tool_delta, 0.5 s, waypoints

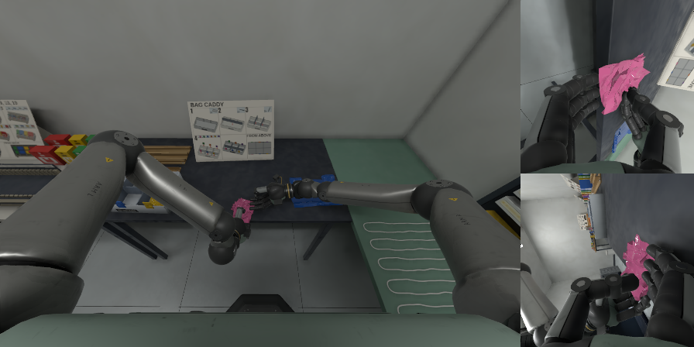R -45 597 398, -98 21 0, 21 98 0, 18, tips 0 27 111, 23 64 147, 0 63 147, -23 63 147. L -71 660 318, 14 70 70, 1 -71 71, 40, tips 0 39 145, 23 -19 146, 0 -19 146, -23 -19 146. Base. Head 0 49. Camera 1429, 0 75 66, 100 0 0

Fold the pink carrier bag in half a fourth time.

R500502500500500500502t500500500i500506499m500502500r500502499 L500500500500499500485t500488500i500504500m500504500r500504500 B500500500
